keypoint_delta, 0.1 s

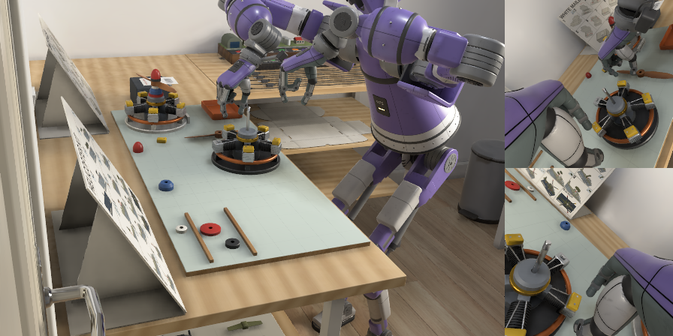R -20 558 1536, 0 100 0, -81 0 -59, 21, tips 14 22 124, 15 72 125, 7 43 74, -10 40 66. L 129 461 1387, 0 100 0, 98 0 -20, 18, tips 15 -25 125, 15 -70 126, 6 -44 74, -10 -40 66. Base. Camera 675, 2 43 90, 100 -6 0

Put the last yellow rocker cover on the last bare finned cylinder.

R453505502508500497494500502t500500500i500500500m500500500r500500500 L500500500495501501504501499t500500500i500501500m500501499r500500499 B500500500
